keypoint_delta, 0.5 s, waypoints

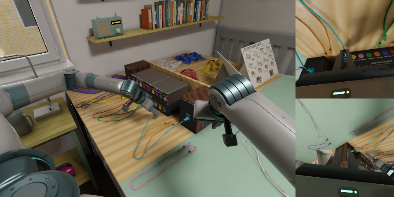R 195 393 433, 12 82 56, -98 -1 22, 21. L 12 552 726, 46 82 34, -60 0 80, 12. Base. Camera 595, -3 53 85, 100 7 0

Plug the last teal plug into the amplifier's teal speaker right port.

R500500500 L510500504509499491495499509 B500500500
